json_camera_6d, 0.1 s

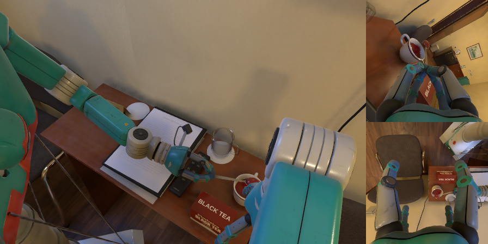R 128 175 441, 2 65 76, -21 -74 64, 126, tips 0 -73 123, 72 0 123, 0 72 123, -72 0 123. L 75 139 744, 92 38 -9, 25 -73 -63, 0, tips 0 1 121, 5 0 121, 0 -7 122, -8 0 122. Camera 1517, -2 -65 -76
{"right": {"position": [0.128, 0.175, 0.441], "rotation": [-0.978, 0.166, -0.124, -0.207, -0.738, 0.643], "gripper": 0.126, "thumb": [0.000, -0.073, 0.123], "index": [0.072, 0.000, 0.123], "middle": [0.000, 0.072, 0.123], "ring": [-0.072, 0.000, 0.123]}, "left": {"position": [0.075, 0.139, 0.744], "rotation": [0.306, -0.561, 0.769, 0.246, -0.734, -0.633], "gripper": 0.000, "thumb": [0.000, 0.001, 0.121], "index": [0.005, 0.000, 0.121], "middle": [0.000, -0.007, 0.122], "ring": [-0.008, 0.000, 0.122]}}

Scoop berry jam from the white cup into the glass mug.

{"right": {"position": [0.128, 0.176, 0.441], "rotation": [-0.978, 0.167, -0.124, -0.207, -0.738, 0.643], "gripper": 0.126, "thumb": [0.000, -0.073, 0.123], "index": [0.072, 0.000, 0.123], "middle": [0.000, 0.072, 0.123], "ring": [-0.072, 0.000, 0.123]}, "left": {"position": [0.075, 0.139, 0.744], "rotation": [0.306, -0.560, 0.770, 0.245, -0.735, -0.632], "gripper": 0.000, "thumb": [-0.001, -0.018, 0.106], "index": [-0.027, -0.004, 0.090], "middle": [-0.001, 0.032, 0.075], "ring": [0.031, 0.000, 0.078]}}
